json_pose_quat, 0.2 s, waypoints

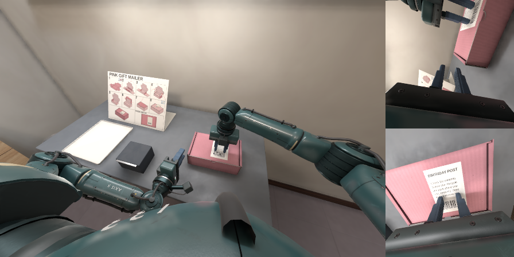R 488 -18 88, 1 0 -100, -3 -100 0, 30. L 394 137 123, 98 -11 -15, -15 1 -99, 24. Base. Head 14 44. Camera 109 19 565, 70 17 -69, 24 -97 0
{"right": {"position": [0.488, -0.018, 0.088], "rotation": [0.001, -1.000, 0.013, -0.005], "gripper": 0.030}, "left": {"position": [0.394, 0.137, 0.123], "rotation": [0.432, -0.507, 0.563, -0.490], "gripper": 0.024}, "base": [0.000, 0.000, 0.000], "head": [0.240, 0.768]}

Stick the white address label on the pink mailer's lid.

{"right": {"position": [0.487, -0.018, 0.081], "rotation": [0.000, -1.000, 0.013, -0.004]}, "head": [0.238, 0.768]}
